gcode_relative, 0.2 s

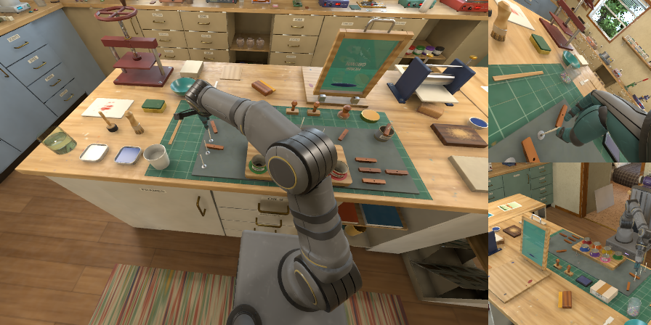R 504 358 107, 0 0 -100, 96 27 0, 8, tips 13 25 104, 13 53 105, 5 37 62. Base. Head 6 54. Camera 12 167 572, 58 6 -81, 10 -99 0

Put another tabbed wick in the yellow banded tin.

G91 G1 X-0.1 Y-0.8 Z-6.3 A0.0 B0.0 C0.0 S7.8
